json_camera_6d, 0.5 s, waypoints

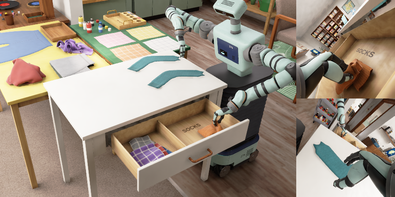R 216 -293 2083, -2 84 55, 7 55 -83, 56, tips 13 5 105, 18 73 105, 3 74 105. L 374 139 1777, -26 86 45, 89 3 46, 3, tips 13 -26 105, 18 -41 105, 5 -42 107. Base. Camera 1853, 2 -84 -55
{"right": {"position": [0.216, -0.293, 2.083], "rotation": [0.997, -0.022, 0.071, 0.071, 0.549, -0.833], "gripper": 0.056, "thumb": [0.013, 0.005, 0.105], "index": [0.018, 0.073, 0.105], "middle": [0.003, 0.074, 0.105]}, "left": {"position": [0.374, 0.139, 1.777], "rotation": [-0.381, -0.515, 0.768, 0.887, 0.030, 0.460], "gripper": 0.003, "thumb": [0.013, -0.026, 0.105], "index": [0.018, -0.041, 0.105], "middle": [0.005, -0.042, 0.107]}, "base": [0.000, 0.000, 0.000]}

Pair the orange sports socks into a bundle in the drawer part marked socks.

{"right": {"position": [0.216, -0.293, 2.083], "rotation": [0.997, -0.022, 0.070, 0.071, 0.547, -0.834], "gripper": 0.056, "thumb": [0.013, 0.005, 0.105], "index": [0.018, 0.074, 0.106], "middle": [0.003, 0.074, 0.105]}, "left": {"position": [0.381, 0.150, 1.786], "rotation": [-0.414, -0.511, 0.753, 0.896, -0.082, 0.437], "gripper": 0.000, "thumb": [0.015, -0.051, 0.095], "index": [0.016, -0.027, 0.098], "middle": [0.004, -0.032, 0.101]}, "base": [0.000, 0.000, 0.000]}
